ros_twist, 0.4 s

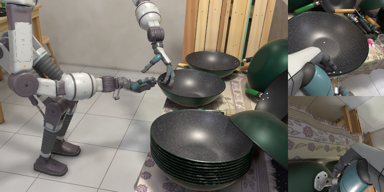R 613 76 622, 90 17 41, 17 71 -68, 20, tips 21 37 153, 30 77 155, 5 77 155. L 633 81 651, -33 -60 -73, -93 9 35, 119, tips 20 14 152, 30 -118 154, 5 -151 151. Base. Camera 923 -1478 1347, -20 87 -46, 97 23 2

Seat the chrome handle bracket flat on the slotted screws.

right_twist: {linear: {x: -0.006, y: -0.011, z: 0.011}, angular: {x: 0.55, y: 0.00, z: 0.23}}
right_gripper: {position: 0.005}
right_thumb: {thumb_x: 0.000, thumb_y: 0.000, thumb_z: 0.000}
right_index: {index_x: 0.000, index_y: 0.000, index_z: 0.000}
right_middle: {middle_x: 0.000, middle_y: 0.000, middle_z: 0.000}
left_twist: {linear: {x: 0.000, y: 0.000, z: 0.000}, angular: {x: 0.00, y: 0.00, z: 0.00}}
left_gripper: {position: 0.119}
left_thumb: {thumb_x: 0.000, thumb_y: 0.000, thumb_z: 0.000}
left_index: {index_x: 0.000, index_y: 0.000, index_z: 0.000}
left_middle: {middle_x: 0.000, middle_y: 0.000, middle_z: 0.000}
cmd_vel: {linear: {x: 0.000, y: 0.000}, angular: {z: 0.000}}
